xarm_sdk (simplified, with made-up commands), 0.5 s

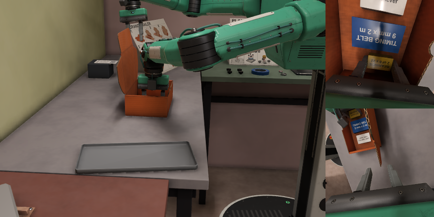R 653 -233 241, -8 20 -98, 98 -15 -12, 39. L 573 23 22, 1 0 -100, -99 14 0, 56. Base. Camera 556 1344 465, -1 -95 -32, -100 1 1
right.set_servo_cartesian([653.5, -232.9, 241.1, -173.3, -10.4, 79.9])
right.set_gripper_position(300)
left.set_servo_cartesian([573.3, 22.7, 22.4, -179.7, 0.2, -97.8])
left.set_gripper_position(430)
base.move(0.0, 0.0, 0.0)

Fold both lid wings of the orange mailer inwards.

right.set_servo_cartesian([653.4, -232.8, 241.1, -173.3, -10.3, 79.9])
left.set_servo_cartesian([573.3, 22.7, 28.1, -179.8, 0.3, -97.8])
left.set_gripper_position(546)
base.move(-0.2, 0.0, 0.0)
